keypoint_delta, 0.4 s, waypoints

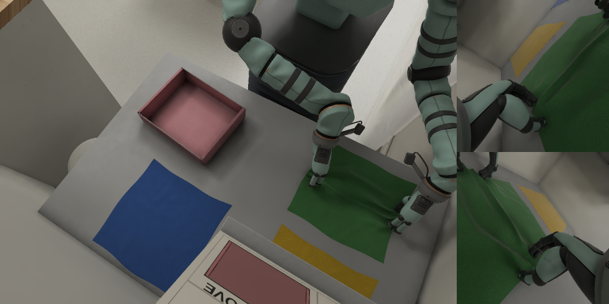R 221 786 240, 0 100 0, -27 0 -96, 37, tips 13 17 104, 18 67 105, 4 67 105. L 418 786 121, 0 100 0, 52 0 85, 32, tips 13 -20 104, 17 -64 105, 3 -65 105. Base. Camera 1598, -3 93 36, 100 3 0

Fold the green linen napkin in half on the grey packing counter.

R500502499489499466509499538t502529493i500478495m500485497 L500501500483501473516501527t502479495i500516497m500511497 B500500500
